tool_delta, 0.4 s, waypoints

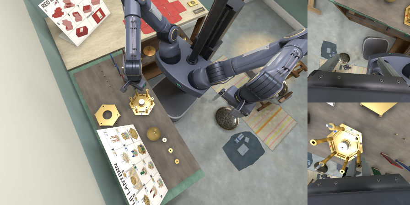R -64 771 356, 0 100 0, -86 0 50, 14. L 363 603 197, 0 100 0, -71 0 71, 110. Base. Camera 908, 5 94 33, 100 -5 0

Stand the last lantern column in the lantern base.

R499500523500500500514 L500500500 B500500500
